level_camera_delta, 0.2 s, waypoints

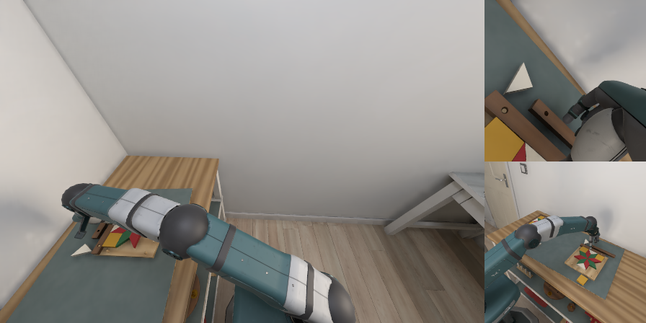R -530 601 271, 12 98 15, -99 11 9, 41, tips 15 8 125, 15 85 126, 7 43 74. Base. Camera 680, 0 71 71, 100 0 0

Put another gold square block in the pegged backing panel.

R500500500500500500501t500499500i500501500m500500500 B495500500
